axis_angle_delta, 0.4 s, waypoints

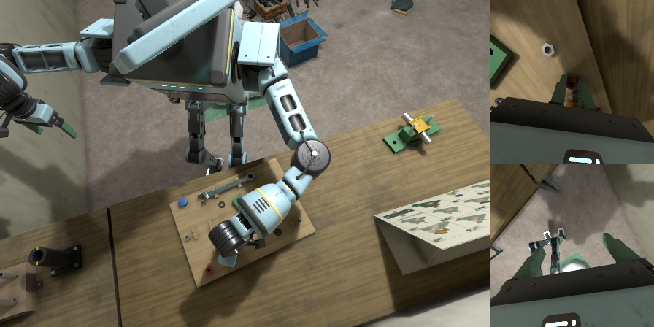R 353 -356 247, 0 0 -100, 0 -100 0, 110. L 594 232 27, 0 0 -100, 100 -9 0, 21. Base. Camera 705 358 973, -40 -14 -91, -16 98 -8

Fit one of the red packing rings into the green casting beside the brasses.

left position: 0.0 0.0 1.5; gripper: 1.5
base: 0.0 0.0 0.0
